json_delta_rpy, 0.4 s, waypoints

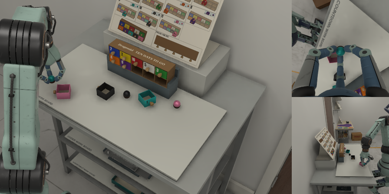R 303 272 874, 1 1 -100, 100 8 1, 21, tips 0 -19 146, 17 9 146, -16 9 147. Base. Camera -250 -589 1732, 57 43 -70, 63 -78 3

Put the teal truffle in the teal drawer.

{"arm": {"position": {"x": 54.3, "y": -94.4, "z": 9.7}, "rotation": {"roll": -0.6, "pitch": 0.0, "yaw": 1.9}, "grip": 0.04, "thumb": {"thumb_x": 0.0, "thumb_y": 5.0, "thumb_z": -2.0}, "index": {"index_x": -6.1, "index_y": -3.1, "index_z": -3.1}, "middle": {"middle_x": 6.1, "middle_y": -2.7, "middle_z": -3.0}}, "base": {"forward": -0.2, "left": 0.0, "turn_left": 0.0}}
